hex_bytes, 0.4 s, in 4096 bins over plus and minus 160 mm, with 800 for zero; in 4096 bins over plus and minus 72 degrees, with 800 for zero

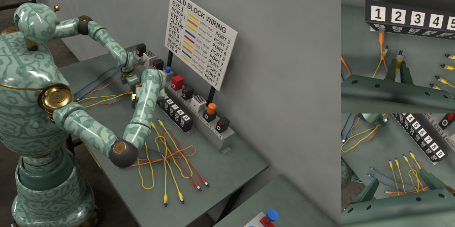R 3 864 884, -6 94 34, 99 0 17, 110. L -76 1007 1136, 20 97 13, 50 1 -86, 13. Base. Camera 1937, 8 71 70, 99 -12 0

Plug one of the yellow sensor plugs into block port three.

80080080080080080000092F9689CB82E7EB769FFF800800800
